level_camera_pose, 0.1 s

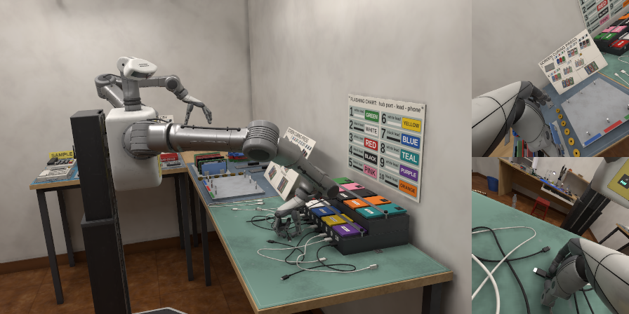R 157 631 1301, 2 99 -14, -100 2 2, 7, tips 17 34 122, 19 67 123, 7 47 80, -11 43 71. L -212 301 1991, 0 100 0, -97 0 -24, 104, tips 9 10 133, 25 -112 135, 6 -113 135, -11 -113 131. Base. Camera 633, -1 24 97, 100 5 0
R539658575502599486400502502007t500500500i500500500m500500500r500500500 L447575748500600500403500476104t500500500i500500500m500500500r500500500 B500500500

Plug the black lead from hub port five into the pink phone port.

R539658575502599486400502502004t501504500i500497501
